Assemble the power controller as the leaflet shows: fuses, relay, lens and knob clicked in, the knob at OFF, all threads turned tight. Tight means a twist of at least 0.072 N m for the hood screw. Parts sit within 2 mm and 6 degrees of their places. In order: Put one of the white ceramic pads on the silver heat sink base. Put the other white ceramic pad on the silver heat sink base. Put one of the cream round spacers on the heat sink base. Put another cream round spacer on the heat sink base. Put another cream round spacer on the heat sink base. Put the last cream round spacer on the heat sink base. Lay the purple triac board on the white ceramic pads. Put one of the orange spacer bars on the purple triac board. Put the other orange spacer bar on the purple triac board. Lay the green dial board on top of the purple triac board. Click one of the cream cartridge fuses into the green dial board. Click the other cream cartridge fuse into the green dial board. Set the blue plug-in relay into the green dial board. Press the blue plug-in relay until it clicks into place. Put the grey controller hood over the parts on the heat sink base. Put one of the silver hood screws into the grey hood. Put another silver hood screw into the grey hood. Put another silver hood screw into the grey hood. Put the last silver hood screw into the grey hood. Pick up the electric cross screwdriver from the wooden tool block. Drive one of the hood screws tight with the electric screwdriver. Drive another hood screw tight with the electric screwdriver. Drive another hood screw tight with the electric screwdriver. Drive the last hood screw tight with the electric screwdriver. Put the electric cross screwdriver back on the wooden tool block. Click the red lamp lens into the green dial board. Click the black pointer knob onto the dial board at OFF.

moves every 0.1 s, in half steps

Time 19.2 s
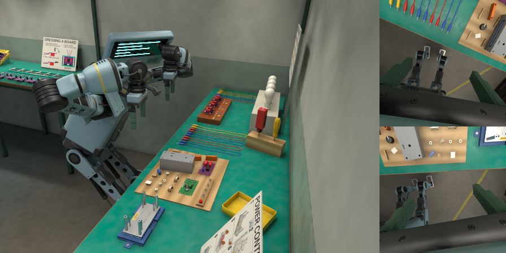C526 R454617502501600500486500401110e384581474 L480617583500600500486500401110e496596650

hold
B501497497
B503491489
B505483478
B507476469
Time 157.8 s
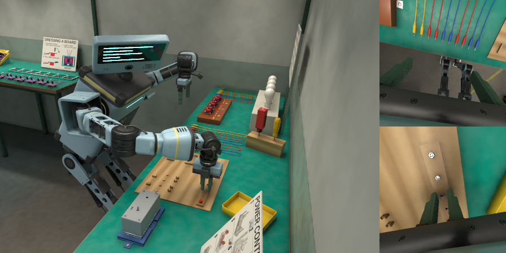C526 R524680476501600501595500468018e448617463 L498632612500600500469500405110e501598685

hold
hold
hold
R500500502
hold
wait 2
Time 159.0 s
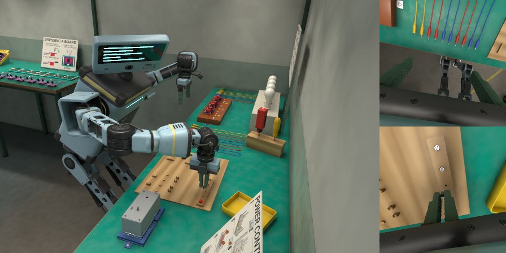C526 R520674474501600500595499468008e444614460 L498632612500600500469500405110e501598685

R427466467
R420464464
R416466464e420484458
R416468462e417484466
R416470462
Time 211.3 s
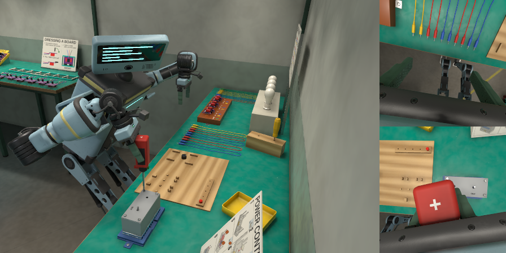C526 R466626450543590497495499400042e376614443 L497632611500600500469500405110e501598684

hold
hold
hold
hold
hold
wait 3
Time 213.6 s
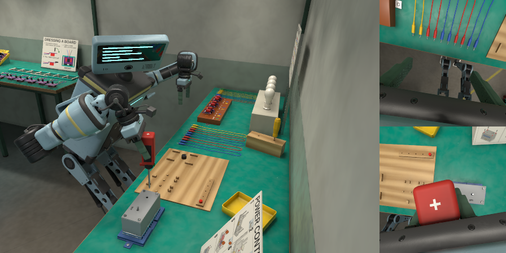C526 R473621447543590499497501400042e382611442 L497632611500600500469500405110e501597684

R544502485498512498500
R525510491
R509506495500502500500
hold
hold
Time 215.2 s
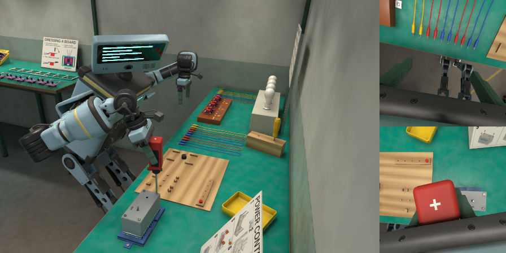C526 R478625446543590497493500400042e386610442 L497632611500600500469500405110e501597684

R502516498
R502518498
hold
hold
hold
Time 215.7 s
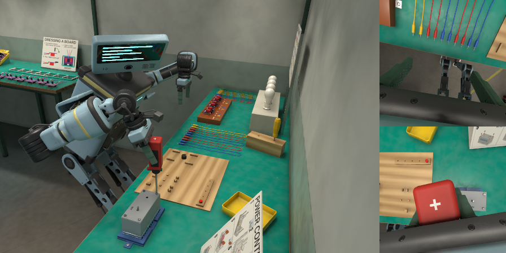C526 R477625446544590497493500400042e386610442 L497632611500600500469500405110e501597684

hold
hold
hold
R502518498
hold
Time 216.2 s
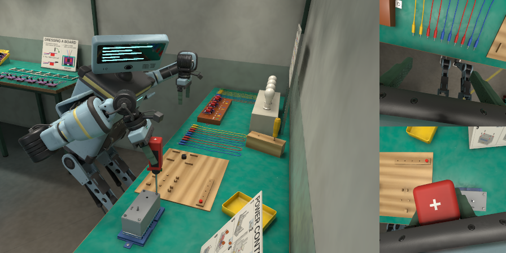C526 R477625446544590497493500400042e386611442 L497632611500600500469500405110e501597684

hold
hold
hold
hold
R502518498
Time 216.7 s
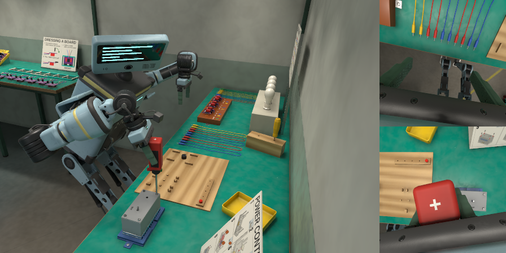C526 R477625446544590497493500400042e386611442 L497632611500600500469500405110e501597684

hold
hold
hold
hold
hold
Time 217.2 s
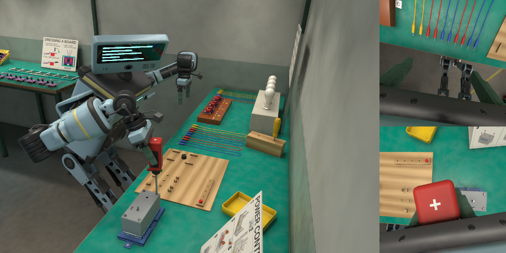C526 R477626446544590497493500400042e385611442 L497632611500600500469500405110e501597684

hold
R502516498
hold
R502516498
hold
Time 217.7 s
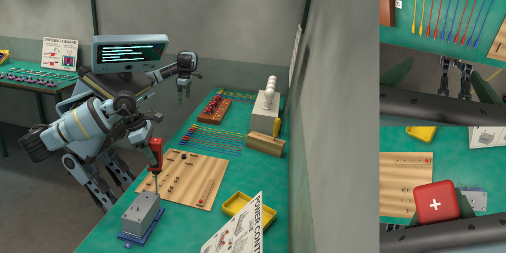C526 R477626446543590497493500400042e385611442 L497632611500600500469500405110e501597684

R502516498
hold
hold
hold
hold
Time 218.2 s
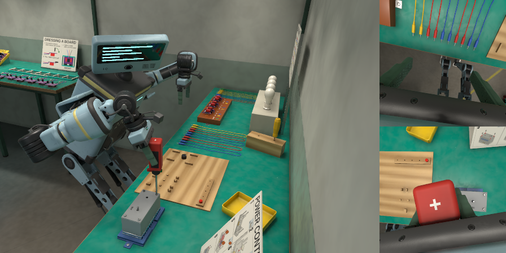C526 R477626446543590497494499400042e385611442 L497632611500600500469500405110e501597684

hold
R502516496502504500500
hold
hold
hold
hold
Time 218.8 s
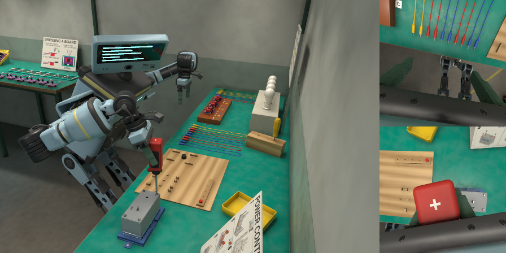C526 R477626446544590497495499400042e385611442 L497632611500600500469500405110e501597684

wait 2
R502510498502502500500
R502504498502498500500
R502502498502490500500
R502498500500484500500
R502490500500488500500
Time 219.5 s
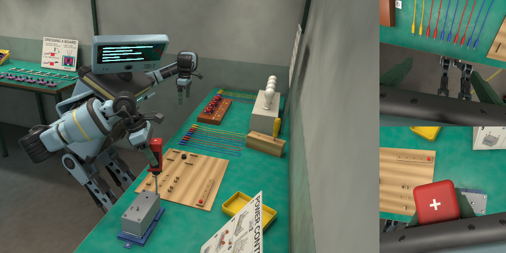C526 R478626446543590501501500400042e386611442 L498632611500600500469500405110e501597684

R500482500
R500484502
hold
R500498500
hold
hold
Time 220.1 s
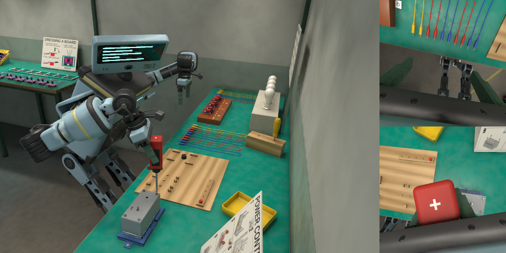C526 R478624446543590502503500400042e387610442 L498632611500600500469500405110e501597684

R500490500
R498484500
R498480502
R500482502
R500488500
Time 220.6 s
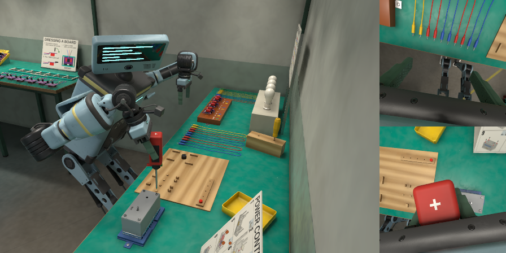C526 R478620446543590502503500400042e388609442 L498632611500600500469500405110e501597684

hold
hold
hold
B501502503
B502506512
B505512525
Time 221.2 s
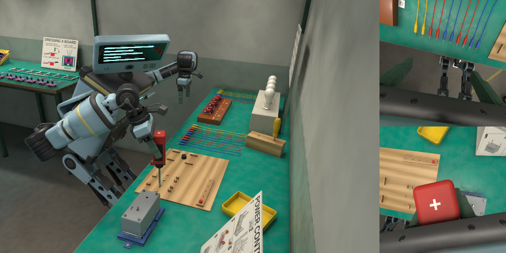C526 R482620449543590503506501400042e391609443 L498632614500600500471500404110e500597687

B507518538
B509524549
B511528558
B512531566
B512534571
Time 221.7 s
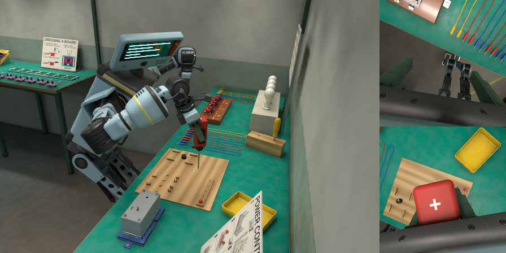C526 R520620484541590512527501404042e429609456 L500632649500600500492500400110e488597717

R500496502 B513535573
B513535573
B512534570
B511532565
B510528558
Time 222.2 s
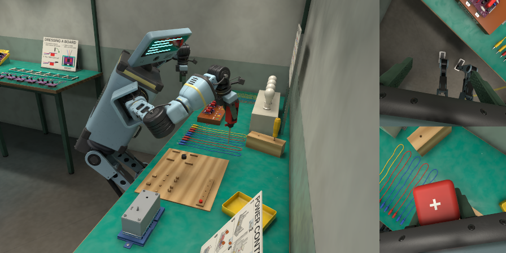C526 R555620538537590522552500414042e475609487 L492632691500600500519500402110e461597755

B509523550
B507518539
B505512526
B503506513
hold
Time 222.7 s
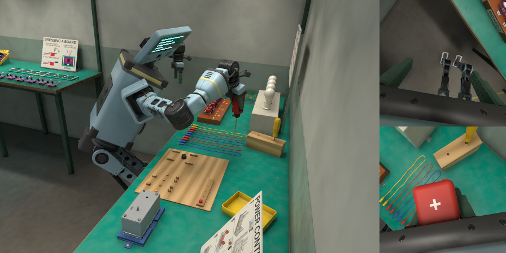C526 R565620562534590526561500420042e494609506 L485632708500600500530500405110e445597769

hold
hold
hold
hold
hold
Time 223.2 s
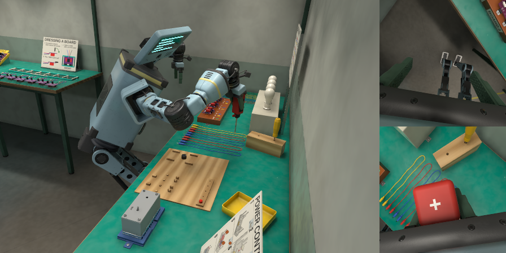C526 R565620561534590526560500420042e494609506 L485632707500600500530500404110e445597769

hold
R500498500
R509494505500496500500
R523490511500492500500
R544494521500488500500
R563502530500484500500
